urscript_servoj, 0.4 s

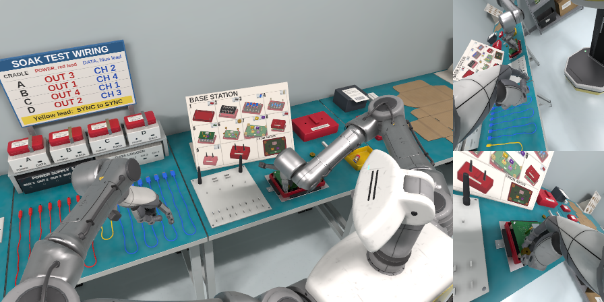R joints 81 58 -92 133 60 -103 150, 552 -217 54, 0 0 -100, 57 -82 0, 13, tips 16 34 134, 26 64 136, 7 64 135, -12 46 60. L joints 115 91 -104 117 134 -63 -49, 512 322 230, 0 14 -99, -6 99 14, 0, tips 27 -85 102, 31 -119 131, 6 -44 70, -11 -41 63. Torso joints 624. Base. Camera -113 455 998, 65 -40 -65, -54 -84 -1
servoj([1.4208, 1.0054, -1.6144, 2.3298, 1.0434, -1.8021, 2.6114]) # right
rq_move(222) # right
set_thumb([0.016, 0.034, 0.134]) # right
set_index([0.026, 0.064, 0.136]) # right
set_middle([0.007, 0.064, 0.135]) # right
set_ring([-0.012, 0.046, 0.060]) # right
servoj([2.0015, 1.5890, -1.8091, 2.0500, 2.3387, -1.1046, -0.8597]) # left
rq_move(255) # left
set_thumb([0.027, -0.085, 0.102]) # left
set_index([0.031, -0.119, 0.131]) # left
set_middle([0.006, -0.044, 0.070]) # left
set_ring([-0.011, -0.041, 0.063]) # left
set_torso([0.624])
set_base([0.000, 0.000, 0.0000])

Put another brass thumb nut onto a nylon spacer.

servoj([1.4211, 1.0035, -1.6187, 2.3318, 1.0384, -1.8032, 2.6021]) # right
rq_move(227) # right
set_thumb([0.027, -0.085, 0.103]) # left
set_middle([0.006, -0.043, 0.070]) # left
set_ring([-0.010, -0.040, 0.064]) # left
set_base([0.000, 0.000, 0.0005])
